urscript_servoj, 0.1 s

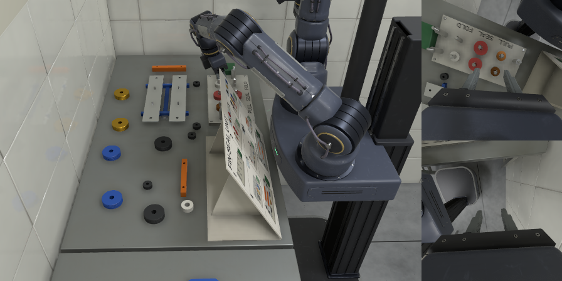R joints 89 -19 -9 129 0 50 -97, 29 -444 1042, 0 0 -100, 0 -100 0, 43. L joints -38 70 27 67 -22 70 -96, 327 -243 986, -28 -8 -95, -27 96 0, 55. Torso joints 579. Base. Camera 405 976 1759, -2 -76 -65, -100 3 0
servoj([1.5479, -0.3347, -0.1507, 2.2590, -0.0057, 0.8671, -1.6954]) # right
rq_move(155) # right
servoj([-0.6594, 1.2157, 0.4780, 1.1748, -0.3910, 1.2290, -1.6789]) # left
rq_move(127) # left
set_torso([0.579])
set_base([0.000, 0.000, 0.0000])

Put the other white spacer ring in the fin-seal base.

servoj([1.5486, -0.3344, -0.1498, 2.2603, -0.0053, 0.8648, -1.6911]) # right
servoj([-0.5904, 1.1270, 0.4098, 1.2623, -0.3683, 1.1725, -1.6190]) # left
set_base([0.000, 0.000, -0.0002])
